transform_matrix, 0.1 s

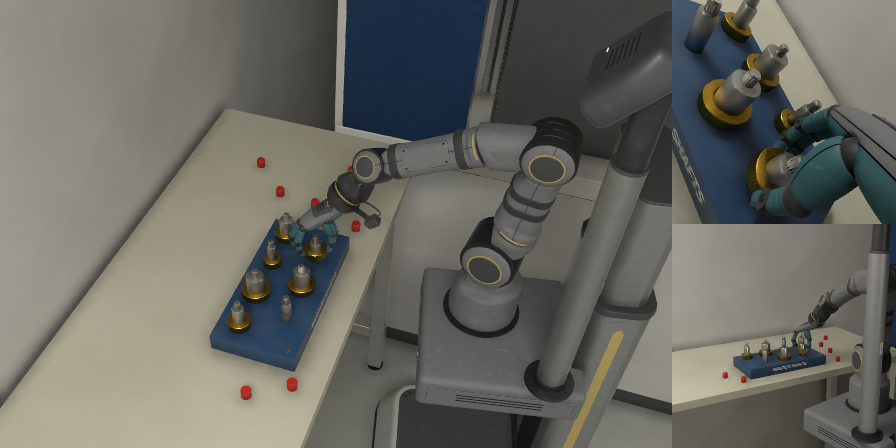R 394 -10 66, 1 0 -100, 97 22 1, 38, tips 13 13 105, 20 63 105, 6 64 105. Base. Camera 254 1010 1118, 7 -72 -69, -99 -12 2
matrix: -0.224 0.975 0.005 0.394 0.975 0.224 0.002 -0.010 0.000 0.005 -1.000 0.066; gripper: 0.038; thumb: 0.013 0.013 0.105; index: 0.020 0.063 0.105; middle: 0.006 0.064 0.105
base: 0.000 0.000 0.000

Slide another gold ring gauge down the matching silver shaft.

matrix: -0.224 0.975 0.006 0.393 0.975 0.224 0.001 -0.011 0.000 0.006 -1.000 0.052; gripper: 0.023; thumb: 0.014 0.029 0.102; index: 0.019 0.055 0.104; middle: 0.006 0.056 0.103
